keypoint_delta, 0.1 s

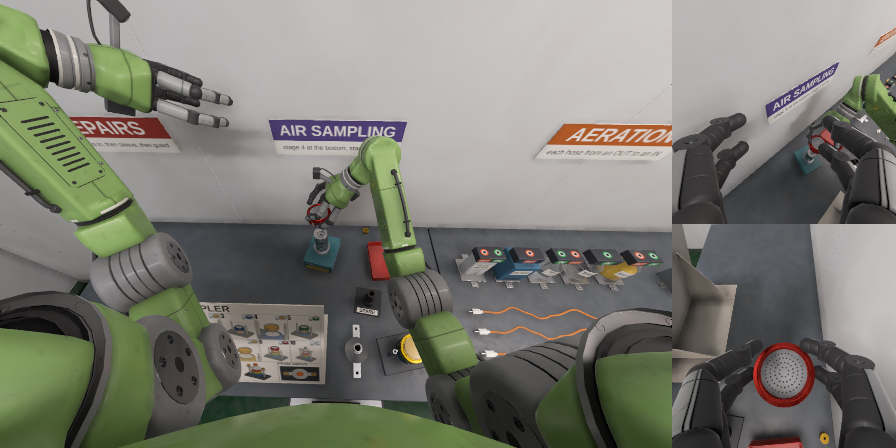R -60 515 407, -62 79 1, 0 -1 100, 40, tips 18 -30 146, 18 26 146, -18 41 147, -18 -42 147. L -235 206 418, 56 57 60, 73 0 -68, 85, tips 18 50 147, 18 -50 147, -18 -50 147, -18 50 147. Base. Camera 801, 0 82 57, 100 0 0

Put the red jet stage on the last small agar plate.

R521481510502501499499502490t500500500i500500500m500493499r500507499 L500500500503500497497500503t500500500i500500500m500500500r500501500 B500500500
